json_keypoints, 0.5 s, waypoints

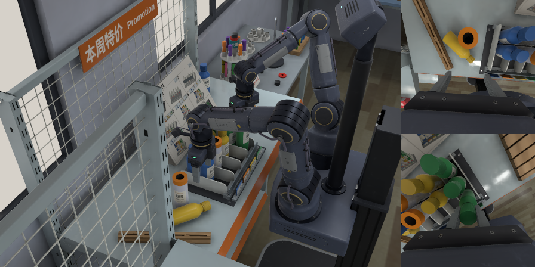R 368 -108 177, -1 -1 -100, -51 -86 1, 33. L 374 253 217, -1 0 -100, 0 -100 0, 78. Base. Camera -113 1234 1278, 35 -69 -64, -90 -43 -2
{"right": {"points": [368.4, -107.1, 296.9, 381.3, -85.0, 176.7, 354.3, -130.7, 177.2]}, "left": {"points": [375.1, 253.6, 336.5, 374.5, 204.3, 216.6, 374.2, 302.5, 216.4]}, "base": [0.0, 0.0, 0.000]}

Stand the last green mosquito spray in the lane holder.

{"right": {"points": [368.1, -106.9, 270.0, 384.9, -78.1, 149.8, 350.1, -137.1, 150.3]}, "left": {"points": [444.3, 260.3, 320.4, 411.1, 223.9, 200.5, 476.6, 296.8, 200.3]}, "base": [0.0, 0.1, 0.000]}
